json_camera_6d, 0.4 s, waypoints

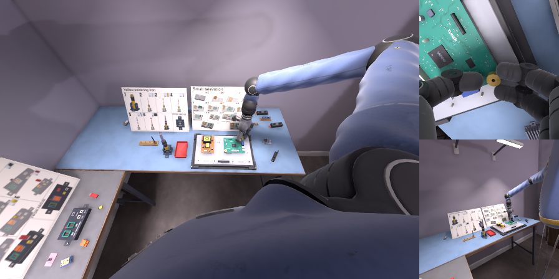R 212 -2 926, 0 70 72, 56 -59 58, 14, tips 0 -19 158, 15 17 160, -15 17 160. Base. Head -22 54. Camera 1576, 0 -58 -81
{"arm": {"position": [0.212, -0.002, 0.926], "rotation": [-0.827, -0.403, 0.393, 0.563, -0.592, 0.577], "gripper": 0.014, "thumb": [0.000, -0.019, 0.158], "index": [0.015, 0.017, 0.160], "middle": [-0.015, 0.017, 0.160]}, "base": [0.000, 0.000, 0.000], "head": [-0.384, 0.944]}

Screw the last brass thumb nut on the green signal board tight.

{"arm": {"position": [0.212, -0.002, 0.926], "rotation": [-0.825, -0.405, 0.394, 0.565, -0.590, 0.576], "gripper": 0.004, "thumb": [0.000, -0.014, 0.157], "index": [0.015, 0.011, 0.159], "middle": [-0.015, 0.012, 0.159]}, "base": [0.000, 0.000, 0.000], "head": [-0.384, 0.944]}
